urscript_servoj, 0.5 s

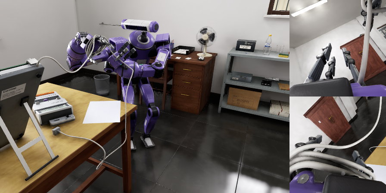R joints 36 81 41 110 86 -53 55, 665 -378 1132, 90 36 -22, 7 -64 -76, 107. L joints 115 1 -68 80 -66 -114 36, 583 -220 1136, 70 38 60, 64 -71 -29, 32. Torso joints 253. Camera 1815 -474 1376, -88 26 -40, 28 96 1
servoj([0.6264, 1.4125, 0.7119, 1.9181, 1.5073, -0.9263, 0.9516]) # right
rq_move(41) # right
servoj([1.9991, 0.0120, -1.1904, 1.3891, -1.1512, -1.9941, 0.6320]) # left
rq_move(191) # left
set_torso([0.253])

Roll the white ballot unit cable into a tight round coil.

servoj([0.6283, 1.4166, 0.7122, 1.9137, 1.5165, -0.9322, 0.9509]) # right
rq_move(39) # right
servoj([1.9824, -0.0166, -1.1744, 1.3490, -1.1751, -1.9665, 0.6446]) # left
rq_move(183) # left
